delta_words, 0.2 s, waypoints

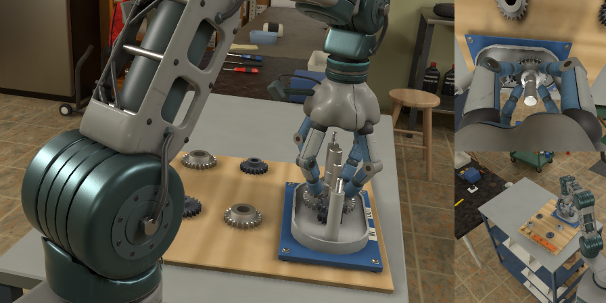R 180 360 764, 0 100 0, 76 0 65, 52, tips 0 -35 156, 36 0 156, 0 36 156, -36 0 156. Base. Camera 436, 2 39 92, 100 -5 0

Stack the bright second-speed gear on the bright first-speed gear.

R up 3 tipaway 0 close 14t500497500i500500499m500500499r500500499 B500500500
